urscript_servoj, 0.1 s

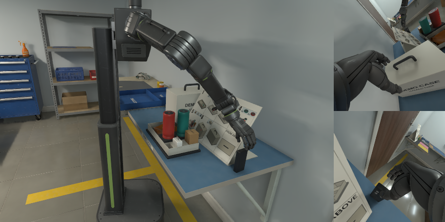R joints 67 63 -112 89 25 -50 132, 510 -430 940, 20 12 -97, 53 -85 0, 43, tips 13 12 104, 17 67 105, 4 67 106, -10 68 102, -23 70 91. L joints 61 97 -84 118 130 -36 -67, 384 326 1121, 11 -17 -98, -53 83 -20, 72, tips 13 3 104, 18 -81 105, 3 -81 105, -10 -82 102, -23 -82 89. Torso joints 919. Base. Camera 104 -1140 1357, 10 93 -36, 99 -10 3
servoj([1.1758, 1.0961, -1.9476, 1.5606, 0.4323, -0.8763, 2.2972]) # right
rq_move(120) # right
set_thumb([0.013, 0.012, 0.104]) # right
set_index([0.017, 0.067, 0.105]) # right
set_middle([0.004, 0.067, 0.106]) # right
set_ring([-0.010, 0.068, 0.102]) # right
set_little([-0.023, 0.070, 0.091]) # right
servoj([1.0581, 1.6968, -1.4580, 2.0577, 2.2737, -0.6197, -1.1722]) # left
rq_move(28) # left
set_thumb([0.013, 0.003, 0.104]) # left
set_index([0.018, -0.081, 0.105]) # left
set_middle([0.003, -0.081, 0.105]) # left
set_ring([-0.010, -0.082, 0.102]) # left
set_little([-0.023, -0.082, 0.089]) # left
set_torso([0.919])
set_base([0.000, 0.000, 0.0000])

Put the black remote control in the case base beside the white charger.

servoj([1.1659, 1.0614, -1.9500, 1.5391, 0.4501, -0.9408, 2.3978]) # right
rq_move(119) # right
set_thumb([0.013, 0.012, 0.105]) # right
set_index([0.017, 0.068, 0.105]) # right
set_middle([0.004, 0.067, 0.105]) # right
set_ring([-0.010, 0.069, 0.102]) # right
set_little([-0.023, 0.070, 0.092]) # right
servoj([1.0573, 1.6960, -1.4595, 2.0571, 2.2748, -0.6183, -1.1745]) # left
rq_move(27) # left
set_middle([0.004, -0.082, 0.105]) # left
set_base([0.000, 0.000, 0.0002])
